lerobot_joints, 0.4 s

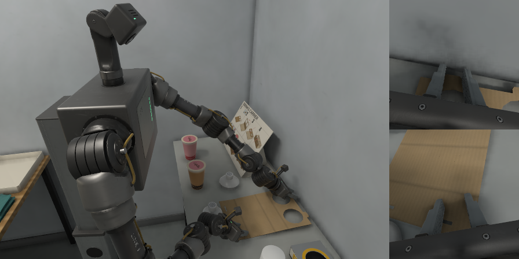R joints 11 20 -61 98 10 -44 -153, 457 -26 17, 63 41 -66, 54 -84 0, 36. L joints 56 9 -100 47 -6 -43 -71, 731 154 27, 77 11 -63, 14 -99 0, 29. Torso joints 853. Base. Camera 290 -719 863, -1 88 -47, 100 -1 -4
{"right_j1.pos": 10.9, "right_j2.pos": 19.8, "right_j3.pos": -61.1, "right_j4.pos": 97.9, "right_j5.pos": 9.6, "right_j6.pos": -43.7, "right_j7.pos": -153.4, "right_grip.pos": 33, "left_j1.pos": 55.8, "left_j2.pos": 9.4, "left_j3.pos": -100.1, "left_j4.pos": 47.5, "left_j5.pos": -6.3, "left_j6.pos": -43.5, "left_j7.pos": -71.0, "left_grip.pos": 26, "t1.pos": 853.3, "forward.pos": 0.0, "left.pos": 0.0, "turn_left.pos": 0.0}

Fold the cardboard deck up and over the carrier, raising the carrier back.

{"right_j1.pos": 11.0, "right_j2.pos": 19.8, "right_j3.pos": -61.0, "right_j4.pos": 96.9, "right_j5.pos": 8.3, "right_j6.pos": -43.5, "right_j7.pos": -152.8, "right_grip.pos": 33, "left_j1.pos": 60.0, "left_j2.pos": 16.8, "left_j3.pos": -101.0, "left_j4.pos": 66.9, "left_j5.pos": -5.2, "left_j6.pos": -55.6, "left_j7.pos": -70.9, "left_grip.pos": 0, "t1.pos": 852.6, "forward.pos": -0.1, "left.pos": 0.0, "turn_left.pos": 0.0}
